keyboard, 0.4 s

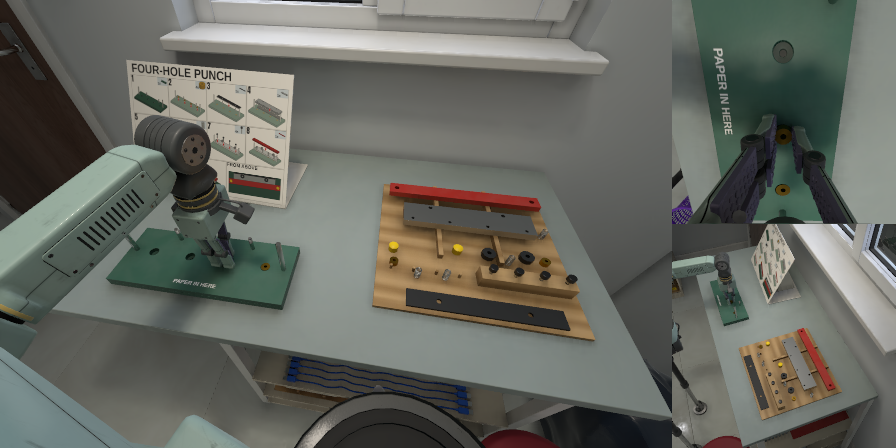R -220 461 350, 0 100 0, 16 0 99, 15. Base. Camera 505, 0 73 69, 100 0 0

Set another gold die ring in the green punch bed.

> a1 f1 s1 x6
